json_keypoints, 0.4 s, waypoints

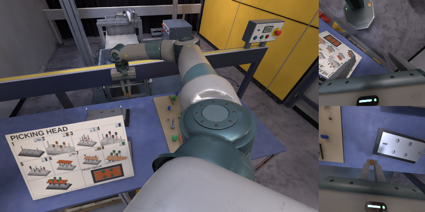R 589 -602 135, 0 0 -100, 78 62 0, 17. L 498 155 366, 0 0 -100, 0 100 0, 128. Base. Head -62 45. Camera 94 -75 719, 33 -63 -70, -89 -46 0
{"right": {"points": [589.4, -602.7, 254.8, 574.8, -613.7, 134.8, 603.5, -590.9, 134.8]}, "left": {"points": [498.5, 154.4, 486.2, 498.3, 228.6, 366.4, 498.2, 80.6, 366.0]}, "base": [0.0, 0.0, 0.000], "head": [-1.089, 0.778]}

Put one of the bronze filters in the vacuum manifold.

{"right": {"points": [695.4, -472.7, 239.5, 689.8, -480.8, 119.5, 702.2, -465.1, 119.5]}, "left": {"points": [498.5, 154.6, 486.5, 498.4, 228.7, 366.5, 498.4, 80.7, 366.5]}}
